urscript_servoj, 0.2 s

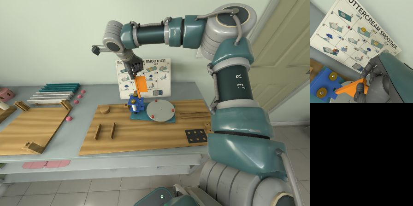R joints 124 34 -117 91 86 -89 80, 590 -179 261, -20 -9 -98, 83 -55 -12, 1, tips 18 34 106, 19 56 108, 6 45 63, -10 43 56, -22 42 51. Torso joints 722. Base. Head -29 46. Camera 125 -42 564, 61 -33 -72, -48 -88 0
servoj([2.1578, 0.5981, -2.0452, 1.5914, 1.4982, -1.5554, 1.4027])
rq_move(252)
set_thumb([0.018, 0.034, 0.106])
set_index([0.019, 0.056, 0.108])
set_middle([0.006, 0.045, 0.063])
set_ring([-0.010, 0.043, 0.056])
set_little([-0.022, 0.042, 0.051])
set_torso([0.722])
set_base([0.000, 0.000, 0.0000])
set_head([-0.5009, 0.8008])

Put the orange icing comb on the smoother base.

servoj([2.1467, 0.5939, -2.0585, 1.5948, 1.4958, -1.5573, 1.4190])
rq_move(254)
set_thumb([0.019, 0.043, 0.102])
set_index([0.021, 0.047, 0.104])
set_ring([-0.010, 0.044, 0.055])
set_little([-0.021, 0.041, 0.052])
set_base([0.000, 0.000, -0.0003])
set_head([-0.4990, 0.8006])
